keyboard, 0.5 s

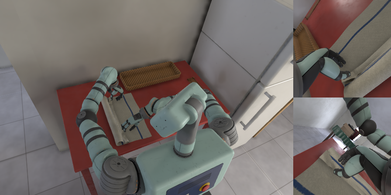R -13 902 545, -35 92 -16, -85 -39 -37, 23, tips 13 21 105, 18 57 105, 3 57 105. L -105 902 754, -35 92 -16, -84 -38 -37, 23, tips 13 -22 104, 18 -57 105, 3 -57 105. Base. Camera 947, 7 75 65, 100 -10 0

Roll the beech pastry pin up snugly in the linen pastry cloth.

R> d45 r68 w33 i5 l12 x1 L> a14 r29 s41 i8 l18 x1 thumb 0 -1 0
